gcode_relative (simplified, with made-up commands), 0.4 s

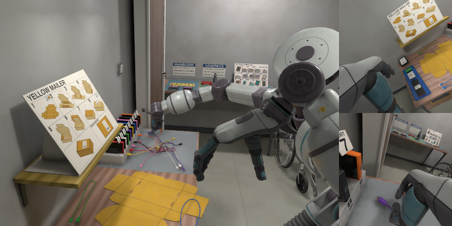R 799 -753 25, 21 -4 -98, -32 -95 -3, 4, tips 25 41 132, 27 76 134, 8 54 92. L 458 449 479, 0 0 -100, -100 0 0, 119, tips 21 14 152, 30 -130 154, 6 -130 154. Base. Camera 566 998 825, 7 -94 -35, -100 -8 2

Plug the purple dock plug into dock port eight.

T1 G91 G1 X-4.2 Y0.9 Z3.2 A-0.7 B-1.3 C0.0 S6.0
T1 M100 (thumb) 0.1 -2.5 1.9
T1 M100 (index) 0.3 0.8 2.4
T1 M100 (middle) -0.3 0.0 0.9
